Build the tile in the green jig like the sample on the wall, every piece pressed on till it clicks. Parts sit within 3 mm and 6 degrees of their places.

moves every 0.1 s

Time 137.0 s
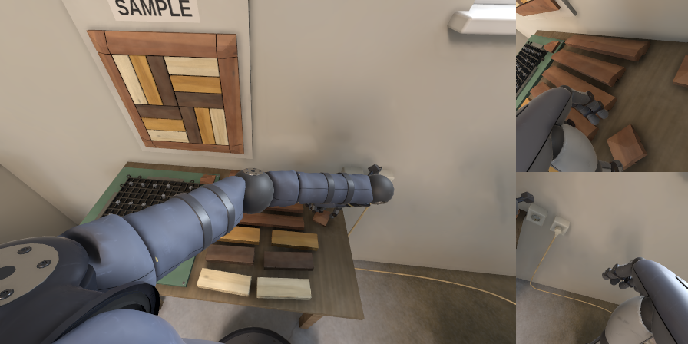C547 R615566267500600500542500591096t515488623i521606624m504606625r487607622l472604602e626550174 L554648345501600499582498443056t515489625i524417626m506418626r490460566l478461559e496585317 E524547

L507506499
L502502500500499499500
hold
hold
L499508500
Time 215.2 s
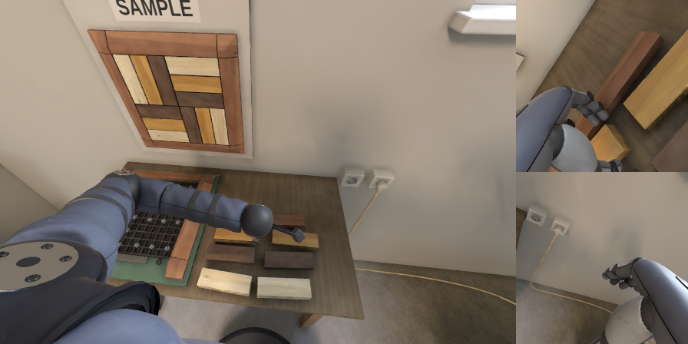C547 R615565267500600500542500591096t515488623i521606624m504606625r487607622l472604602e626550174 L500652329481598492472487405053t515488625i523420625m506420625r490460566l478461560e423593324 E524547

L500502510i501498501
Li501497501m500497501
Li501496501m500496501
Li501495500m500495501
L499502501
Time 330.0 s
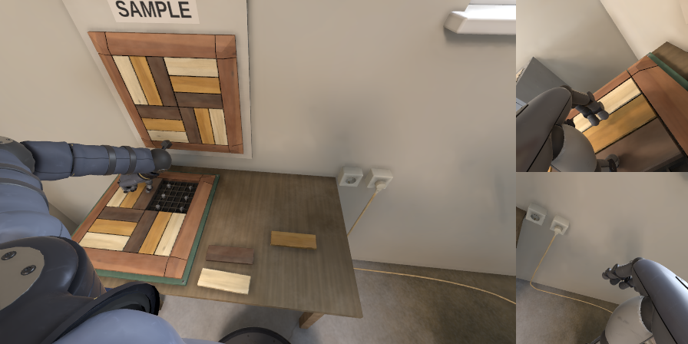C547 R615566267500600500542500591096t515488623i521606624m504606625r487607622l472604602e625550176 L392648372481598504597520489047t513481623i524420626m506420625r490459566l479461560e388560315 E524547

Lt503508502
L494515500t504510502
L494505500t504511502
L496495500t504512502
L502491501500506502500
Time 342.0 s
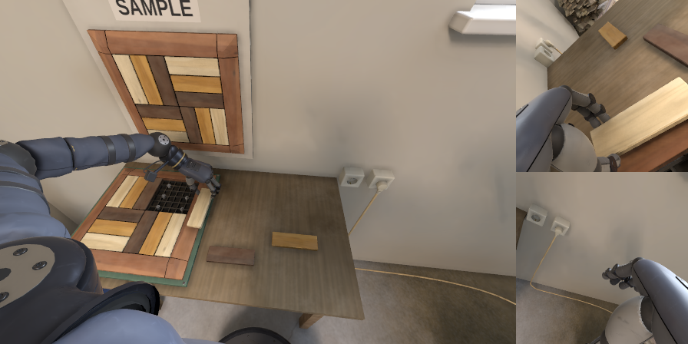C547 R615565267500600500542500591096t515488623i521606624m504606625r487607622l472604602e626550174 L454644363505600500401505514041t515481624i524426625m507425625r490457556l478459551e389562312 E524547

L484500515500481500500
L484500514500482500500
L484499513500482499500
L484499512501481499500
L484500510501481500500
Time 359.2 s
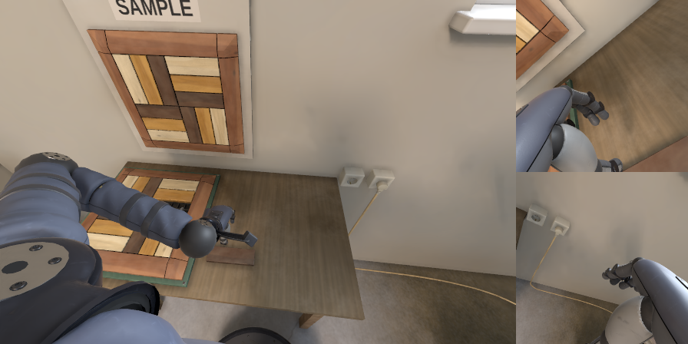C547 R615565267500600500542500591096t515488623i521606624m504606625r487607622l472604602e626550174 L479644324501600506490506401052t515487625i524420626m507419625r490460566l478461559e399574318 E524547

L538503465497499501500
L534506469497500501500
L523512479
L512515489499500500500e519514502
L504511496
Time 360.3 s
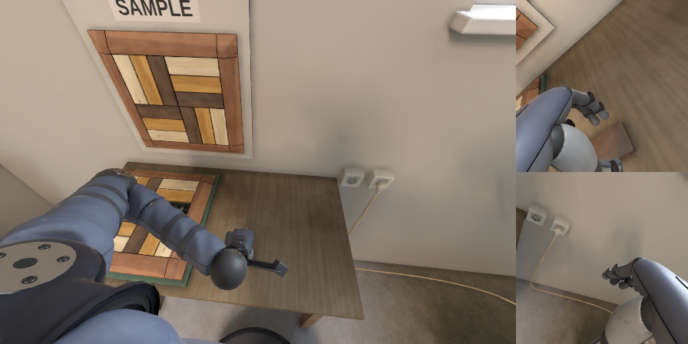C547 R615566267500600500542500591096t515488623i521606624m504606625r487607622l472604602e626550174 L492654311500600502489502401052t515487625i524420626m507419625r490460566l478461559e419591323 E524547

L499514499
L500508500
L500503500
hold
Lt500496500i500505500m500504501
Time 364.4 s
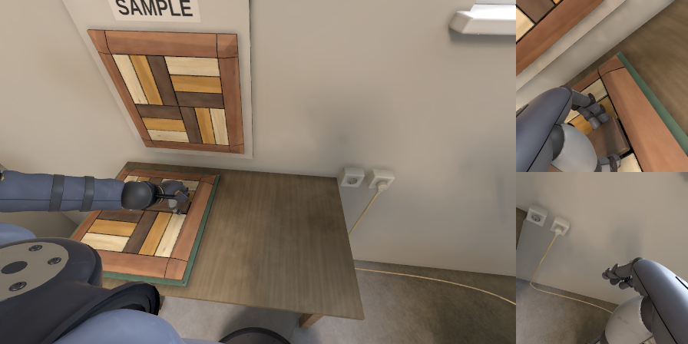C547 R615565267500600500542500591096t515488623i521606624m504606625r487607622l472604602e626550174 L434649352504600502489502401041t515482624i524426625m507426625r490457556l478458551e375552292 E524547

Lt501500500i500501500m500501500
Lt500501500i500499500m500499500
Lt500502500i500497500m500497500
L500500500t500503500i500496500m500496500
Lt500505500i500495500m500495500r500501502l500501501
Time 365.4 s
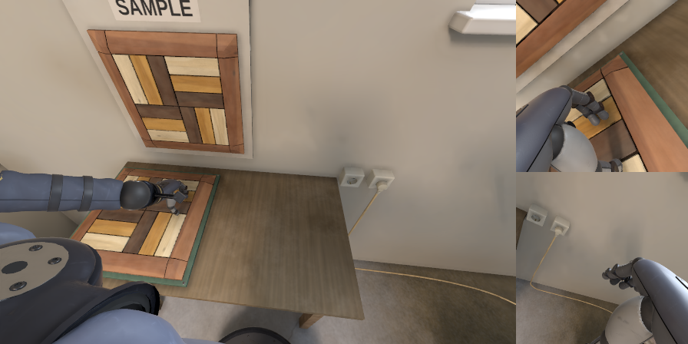C547 R615566267500600500542500591096t515488623i521606624m504606625r487607622l472604602e626550174 L432647354504600503489504401053t515488624i524420625m507419625r490460562l478461556e374552291 E524547

L473495521509500502500r500500502
L476503519508500502500r500500502
L486511510l500500501
L496515503r500500502
L499517500
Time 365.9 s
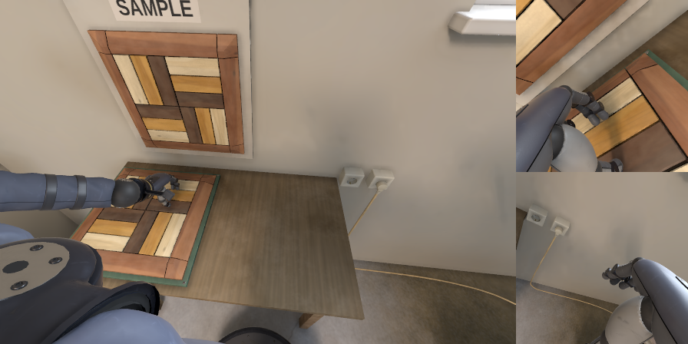C547 R615566267500600500542500591096t515488623i521606624m504606625r487607622l472604602e626550174 L423648363502599513488513402053t515487624i524420625m507419625r490460565l479461559e374551291 E524547

L499519500
L498519501
hold
Lt502502502
hold
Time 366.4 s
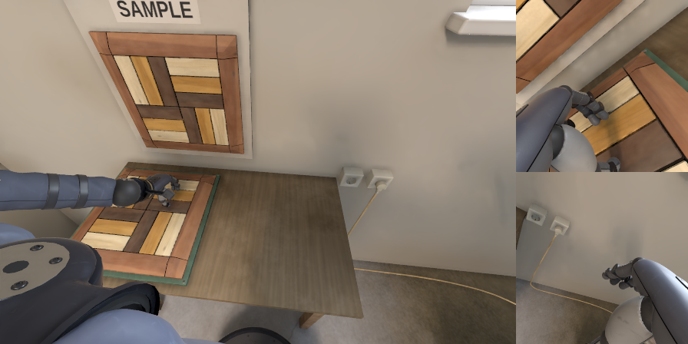C547 R615566267500600500542500591096t515488623i521606624m504606625r487607622l472604602e625550175 L423649363502599511488512401051t514485623i524420625m507419625r490460566l479461560e374552293 E524547

L498512502
L498501502t502503503
L500486503t502504502
L503470501503501500500t502504501e492491483
L514461496502504500500t500508499i500492500m500492500
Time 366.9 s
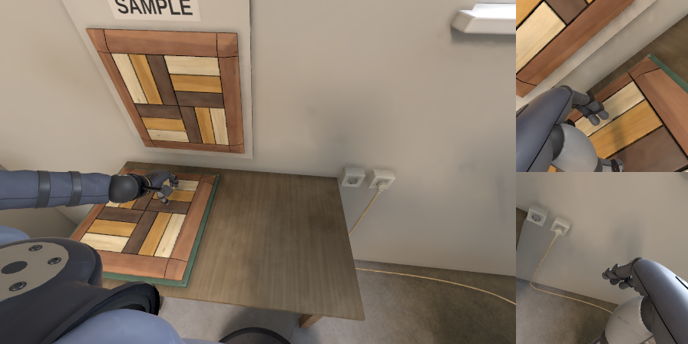C547 R615565267500600500542500591096t515488623i521606624m504606625r487607622l472604602e627550173 L424643361502599512488512401053t516488626i524420625m507419625r490460566l479461560e373549286 E524547

L528464491500507500500t499515499i500484500m500484500
L538473489498510501500t499521498i500480500m500477500
L545481490497512501500t500517498i500485500m500482500
L548486489496512501500i500492499
L548486488496512501500t500503499i500496499
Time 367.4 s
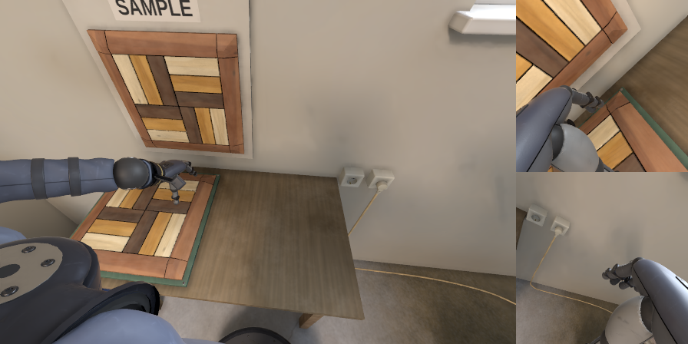C547 R615565267500600500542500591096t515488623i521606624m504606625r487607622l472604602e626550174 L444629356502600508470509405096t515511623i524397625m507394626r490460566l479461560e373549289 E524547

L548484486497513501500
L548484486497513501500
L548485487496513501500
L547486488496512501500
L540487490497510501500
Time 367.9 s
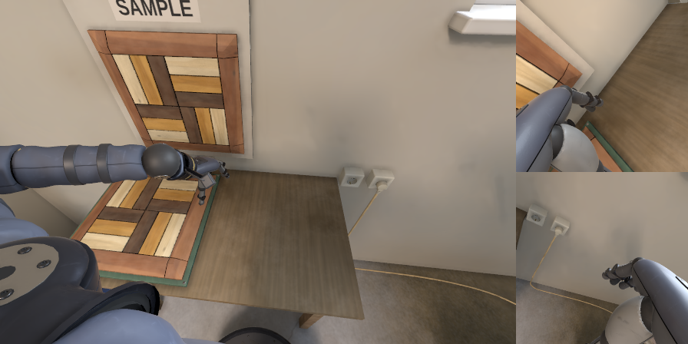C547 R615565267500600500542500591096t515488623i521606624m504606625r487607622l472604602e626550174 L469621349501600501449502414096t515512623i524395625m507394626r490460566l479461560e381556303 E524547

L529490492498508501500
L518494495499505500500e509501513
hold
L501500500
L499501500500500500500
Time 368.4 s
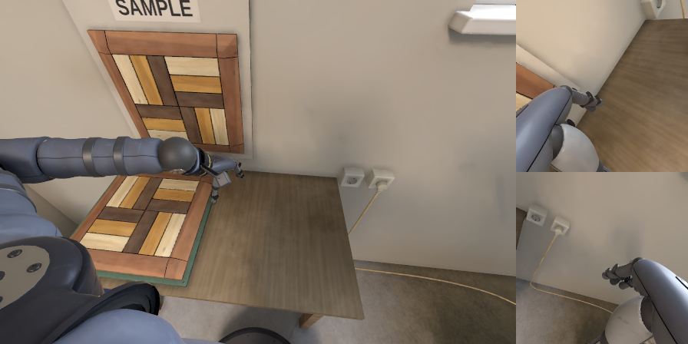C547 R615565267500600500542500591096t515488623i521606624m504606625r487607622l472604602e626550174 L478618346500600500442500418096t515512623i524395625m507394626r490460566l479461560e385557309 E524547

L500500500
hold
hold
hold
hold
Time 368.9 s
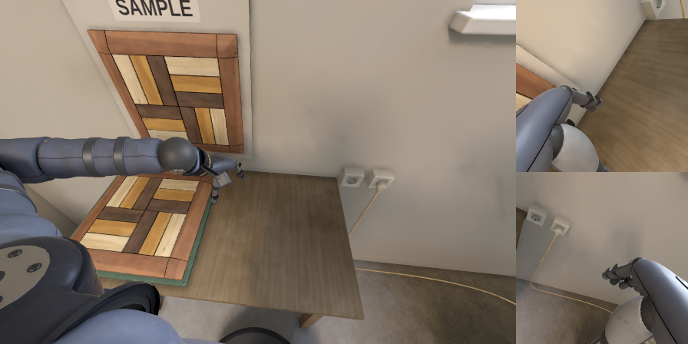C547 R615565267500600500542500591096t515488623i521606624m504606625r487607622l472604602e626550174 L478618346500600500442500418096t515512623i524395625m507394626r490460566l479461560e385557309 E524547

hold
hold
hold
hold
hold
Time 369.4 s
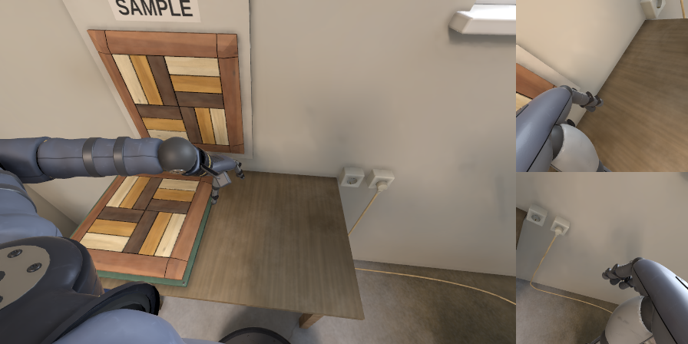C547 R615565267500600500542500591096t515488623i521606624m504606625r487607622l472604602e626550174 L478618346500600500442500418096t515512623i524395625m507394626r490460566l479461560e385557309 E524547

done
